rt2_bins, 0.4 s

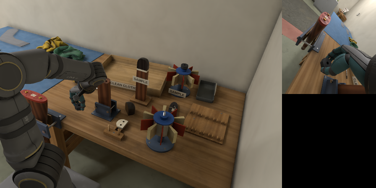R 366 135 81, 1 0 -100, 27 96 0, 29, tips 13 18 104, 18 59 105, 3 59 105. Base. Camera -150 -354 636, 75 32 -58, 44 -90 6

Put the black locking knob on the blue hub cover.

0 140 48 188 128 129 91 212 128 131 128 128 127 127 129 127 127 128 128 128
